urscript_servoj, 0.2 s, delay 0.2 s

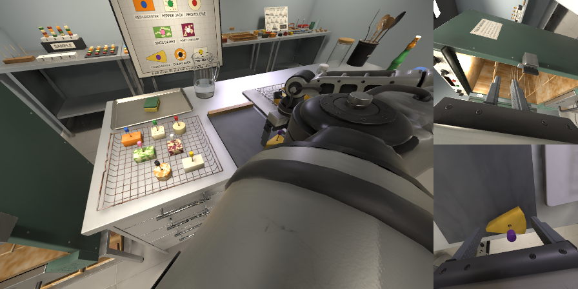R joints 84 133 -101 126 -96 75 25, 134 -504 54, 0 0 -100, -52 -85 -1, 101. L joints 7 63 -57 142 124 69 4, 398 215 141, 100 0 0, 0 0 -100, 22. Torso joints 470. Base. Head -54 48. Camera 87 -63 442, 40 -54 -74, -80 -59 0
servoj([1.4584, 2.3262, -1.7661, 2.2012, -1.6681, 1.3006, 0.4323]) # right
rq_move(21) # right
servoj([0.1251, 1.1028, -0.9983, 2.4736, 2.1702, 1.2124, 0.0759]) # left
rq_move(204) # left
set_torso([0.470])
set_base([0.000, 0.000, 0.0000])
set_head([-0.9341, 0.8329])

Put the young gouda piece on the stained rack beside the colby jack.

servoj([1.4548, 2.3062, -1.8391, 2.1906, -1.7182, 1.2310, 0.4511]) # right
rq_move(73) # right
servoj([0.1255, 1.1007, -0.9989, 2.4723, 2.1704, 1.2124, 0.0737]) # left
set_base([0.000, 0.000, 0.0001])
